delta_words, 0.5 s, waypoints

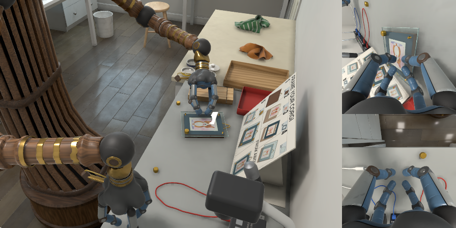R -113 768 464, 0 100 0, 90 0 43, 34, tips 0 -27 179, 27 0 179, 0 26 178, -27 0 179. L 152 771 970, 2 67 -74, -71 54 46, 27, tips 0 23 178, 23 0 179, 0 -24 178, -24 0 179. Base. Camera 822, 1 63 77, 100 -2 0

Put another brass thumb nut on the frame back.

R left 7 away 69 tipaway 0 open 1t500501500i499500500m500500500r500500500 L left 2 down 11 near 1 tipleft 1 open 8t500507504i500500500m500500500r479511506 B500500500
